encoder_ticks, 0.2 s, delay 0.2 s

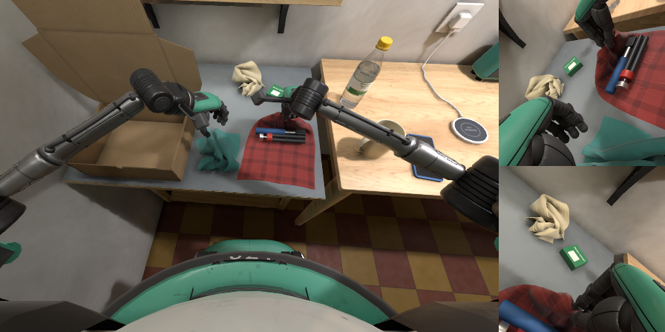R joints 51 39 -63 107 16 -75 67, 543 -113 82, 10 -1 -99, 99 -8 10, 0, tips 14 40 126, 20 54 127, 2 49 126, -13 47 122, -28 49 109. L joints 43 47 -50 114 48 -62 13, 483 102 98, 1 0 -100, -77 64 0, 44, tips 15 -17 124, 21 -76 125, 4 -76 125, -13 -77 122, -28 -79 109. Torso joints 231. Base. Head 0 55. Camera 129 0 541, 45 0 -89, 0 -100 0
2624,2492,1333,3271,2227,1192,2810,0,14,40,126,20,54,127,2,49,126,-13,47,122,-28,49,109,2533,2585,1483,3348,2593,1342,2199,44,15,-17,124,21,-76,125,4,-76,125,-13,-77,122,-28,-79,109,231,0,0,2048,2049,2673

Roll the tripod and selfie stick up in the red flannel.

2594,2514,1328,3323,2193,1180,2839,0,18,73,111,19,34,118,5,40,122,-13,48,122,-28,49,109,2533,2586,1482,3348,2593,1342,2199,44,15,-18,125,21,-76,125,4,-76,125,-13,-77,122,-28,-78,109,231,0,0,2048,2049,2673
